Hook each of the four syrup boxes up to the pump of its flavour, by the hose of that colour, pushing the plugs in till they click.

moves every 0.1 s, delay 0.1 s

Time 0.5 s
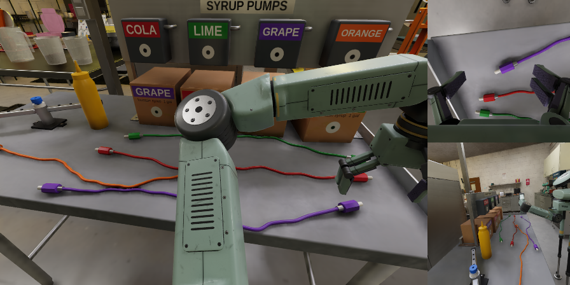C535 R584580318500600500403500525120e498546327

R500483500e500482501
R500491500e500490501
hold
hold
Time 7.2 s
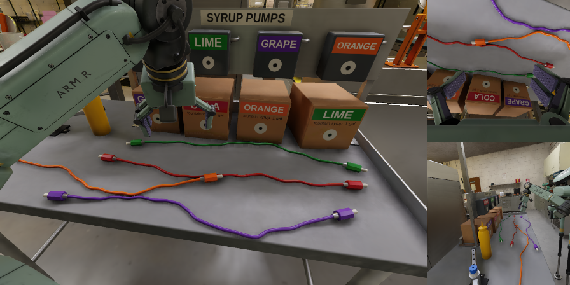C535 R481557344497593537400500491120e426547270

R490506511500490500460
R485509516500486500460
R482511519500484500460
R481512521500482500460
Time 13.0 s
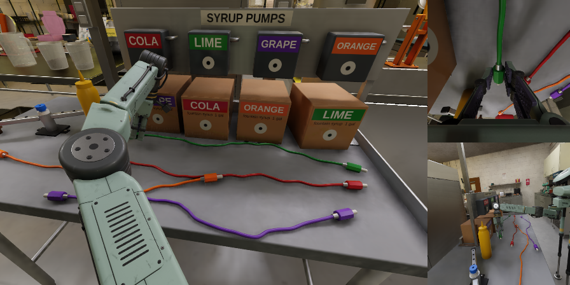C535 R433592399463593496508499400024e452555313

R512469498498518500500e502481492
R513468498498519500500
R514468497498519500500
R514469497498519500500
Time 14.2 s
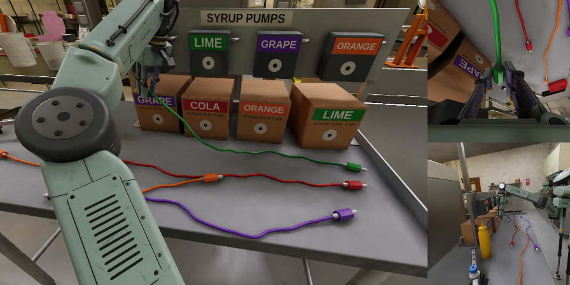C535 R451551396467592519431490428024e456535304

R522481494499519502500
R529491493499518501500e497494491
R532494492499518501500
R533493491498519502500
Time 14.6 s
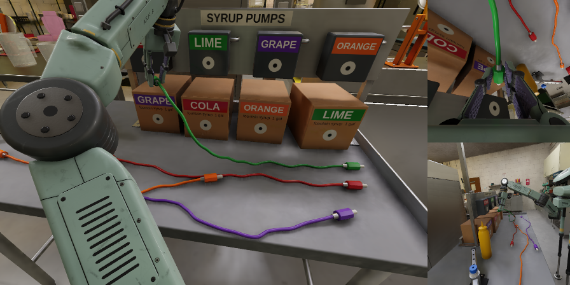C535 R460543393471592527414487450024e456532301

R532492491498519502500
R533492492499519501500
R533491493499519501500
R533491495499519502500
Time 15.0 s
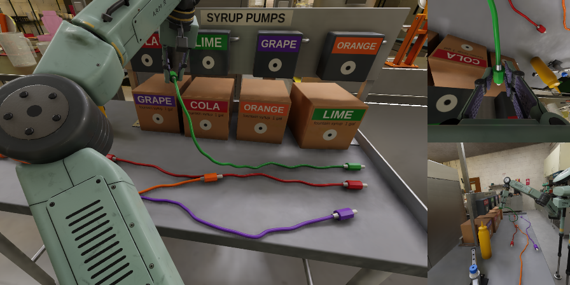C535 R476539389478591534403484480024e456530300

R533491497500518502500
R530492500500517501500
R525493505500515501500
R518496510500512501500
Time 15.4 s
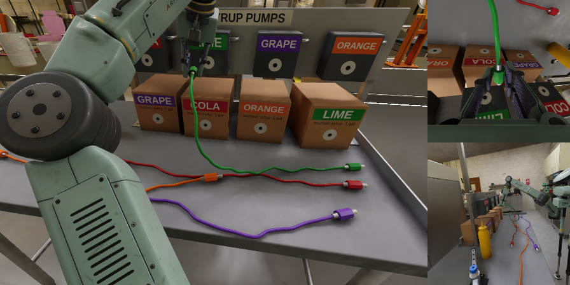C535 R488535388484591538402481503024e458530301

R510498511500507501500
R504499510500503500500
R501499506
hold
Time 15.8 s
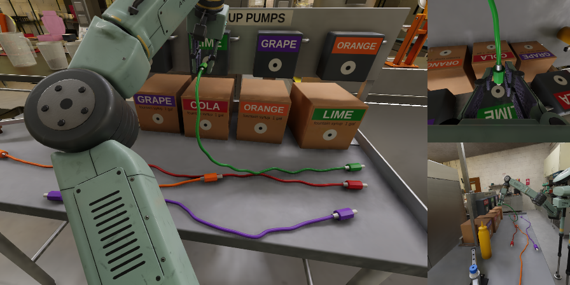C535 R493534392488591539403480515024e462530305

R500500500
hold
hold
R502500509
R504500517499501501500
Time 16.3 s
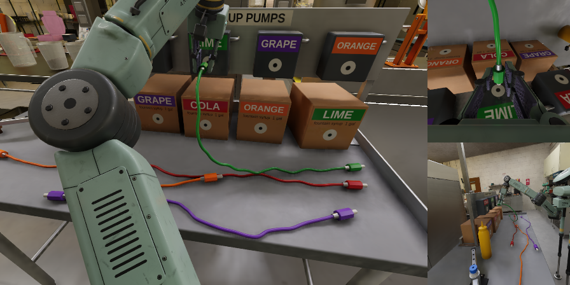C535 R493534393488591540403480515024e463530305

R504500518
R503500514
R501499510
R501500508
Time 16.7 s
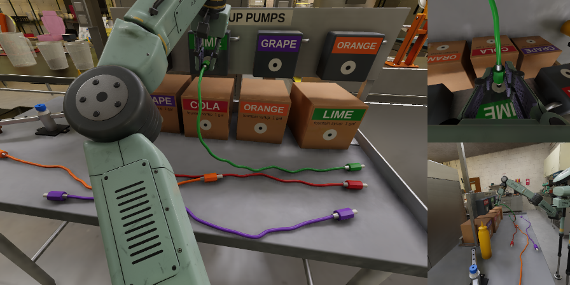C535 R495534400487591539403480516024e470531310

R501500506
R500500504
R500499503
hold
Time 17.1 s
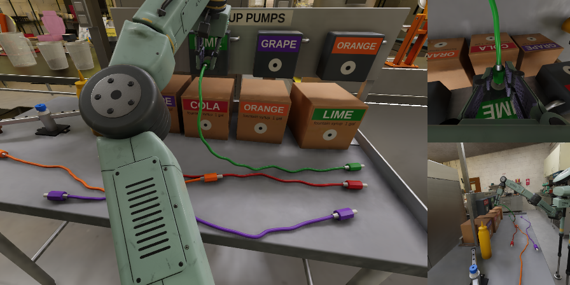C535 R495534402487591539403480516024e473531312

hold
R501500505502500500500
R501500509
R502500512503500499500
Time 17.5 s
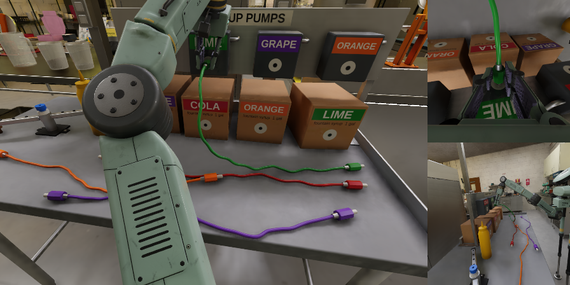C535 R495534403487591539403480516024e473531312

R502500513504500499500
R502499512
R502499514504501500500
R502500514
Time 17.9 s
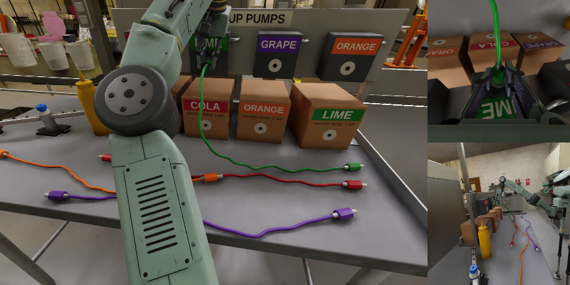C535 R496534405488592538403480516024e476531314

hold
hold
hold
hold
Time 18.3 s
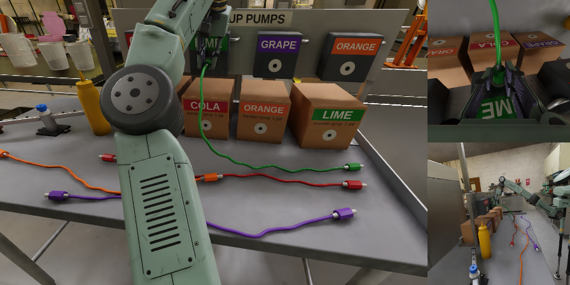C535 R496534406488592538403480517024e477532315

hold
R501500505503500500500
R500500499501500500500
R499500498
R499499498500500500500
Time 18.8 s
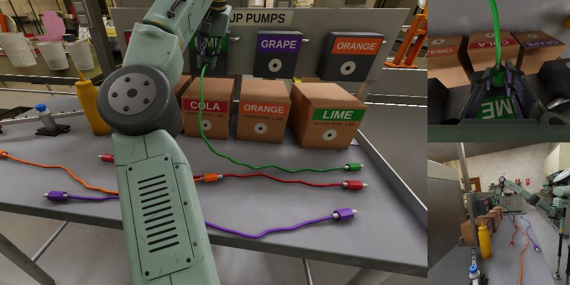C535 R496534405487591539403480516024e475531313

hold
hold
R500499501500500500500
R501499504501500500500
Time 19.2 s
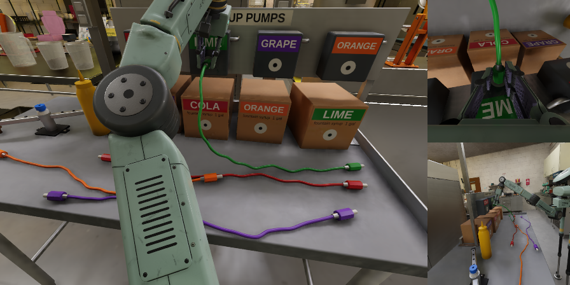C535 R496534405488591539403480516024e475531313

R501499506502500499500
R501500508503500499500
R502500510504500499500
R502500511
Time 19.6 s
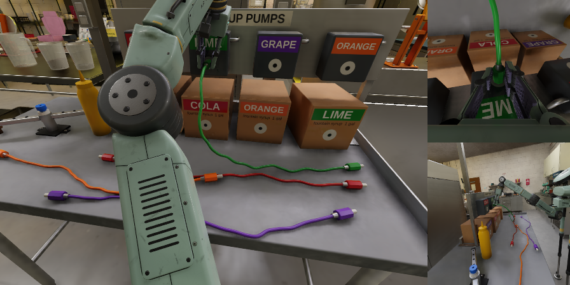C535 R496534406488591539403480517024e476532315

hold
R502500512505501500500
hold
hold
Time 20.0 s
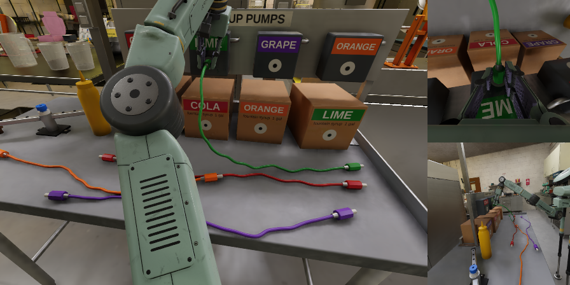C535 R496534406488591539403480517024e477532315

hold
R501500505502500499500
R500500500500499500500
R500500498
hold
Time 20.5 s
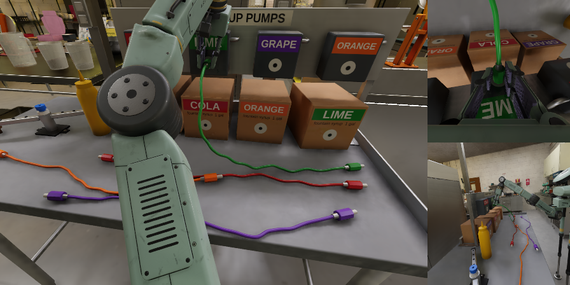C535 R496534405487591539403480516024e476532314

hold
R500500499500500500516
hold
hold
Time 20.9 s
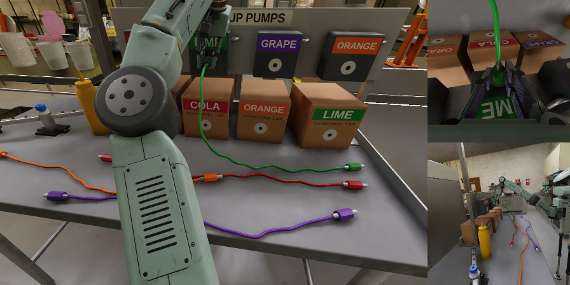C535 R496534405487591540403480516027e475532314

hold
hold
hold
R500499499
R501494498
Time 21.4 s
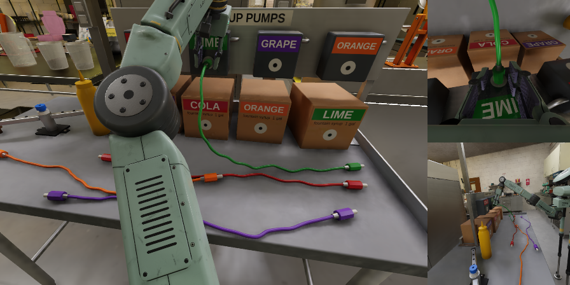C535 R496534405487591539403480516040e475532314

R500488495
R496480489499496499500e509496501
R489477484499491499500e508497500
R475487481500486498500e490499496
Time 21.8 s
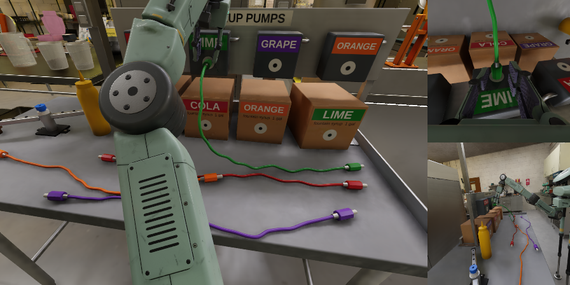C535 R495528402487591538403481512040e478530313

R463497480500483498500e474502489
R457506481500482498500e467502485
R458511482500481498500e467503483
R458515483500481498500e467505483
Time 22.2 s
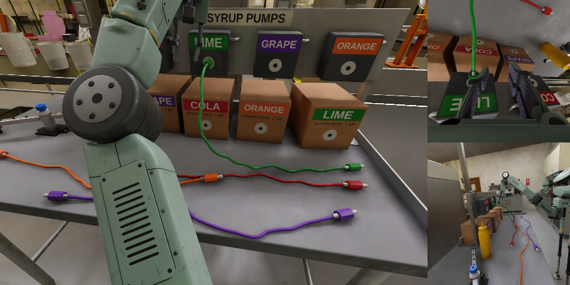C535 R479527394480592535402484488040e469530310

R460517484500482498500e469508484
R461522486500482497500e470511486
R464525488501482497500
R466530490501482498500
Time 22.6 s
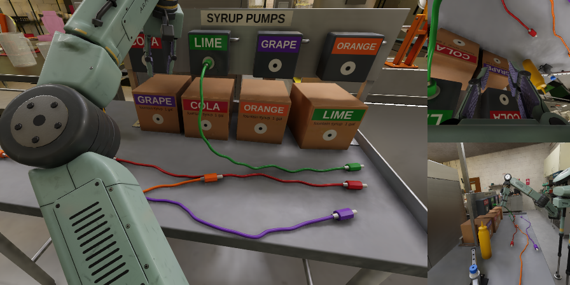C535 R462536387475592530409487461040e455534303

R469533491501482498500
R471536492501482498500
R472537493501482498500e480518490
R472536494501482498500e482518490
